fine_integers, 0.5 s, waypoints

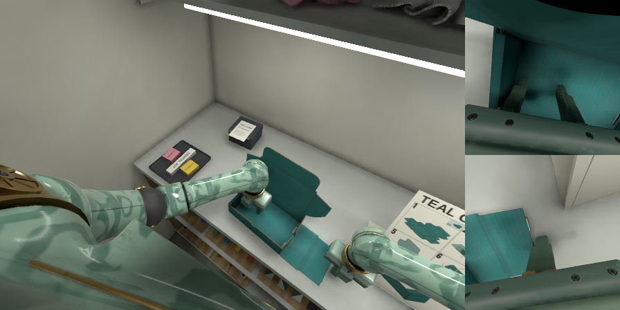R 354 -159 865, -1 1 -100, -20 -98 0, 0. L 419 146 865, 8 -2 -100, -20 -98 1, 47. Base. Camera 86 37 1551, 56 32 -76, 50 -87 0
35422,-15880,86503,-31200,3149,127,0,41854,14578,86541,31099,-3098,1242,4747,0,0,0

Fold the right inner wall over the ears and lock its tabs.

35463,-15171,85372,-31133,3439,98,0,41748,14688,85566,30973,-3103,1204,4753,19,7,2
